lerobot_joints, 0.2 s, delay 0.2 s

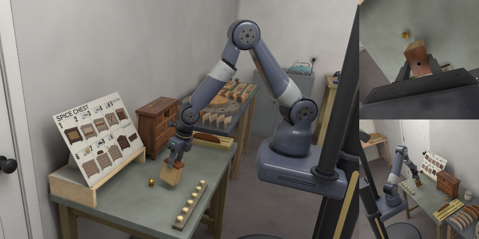R joints -26 48 97 -4 23 41, 481 204 117, 20 7 -98, -19 -98 -11, 46. Torso joints 537. Base. Camera 103 1152 685, 34 -88 -35, -92 -38 5
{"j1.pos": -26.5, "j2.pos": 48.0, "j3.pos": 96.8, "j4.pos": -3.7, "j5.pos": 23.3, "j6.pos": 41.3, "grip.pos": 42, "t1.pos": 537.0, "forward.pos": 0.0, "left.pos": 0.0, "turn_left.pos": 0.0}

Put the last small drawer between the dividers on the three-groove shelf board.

{"j1.pos": -13.9, "j2.pos": 43.3, "j3.pos": 114.6, "j4.pos": -3.8, "j5.pos": -12.2, "j6.pos": 28.6, "grip.pos": 31, "t1.pos": 537.0, "forward.pos": 0.1, "left.pos": 0.0, "turn_left.pos": 0.0}
